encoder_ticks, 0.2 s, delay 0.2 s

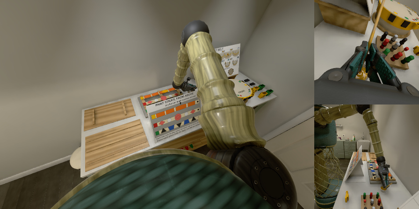R joints 108 23 -9 86 -97 -54 -24, 696 -729 82, -7 -86 -50, -100 8 0, 7. Torso joints 825. Base. Head -27 50. Camera 119 -36 819, 58 -29 -76, -45 -89 0
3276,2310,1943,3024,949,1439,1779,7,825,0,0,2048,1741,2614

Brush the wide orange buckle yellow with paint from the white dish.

3285,2308,1940,3032,951,1438,1777,0,825,0,0,2048,1741,2614
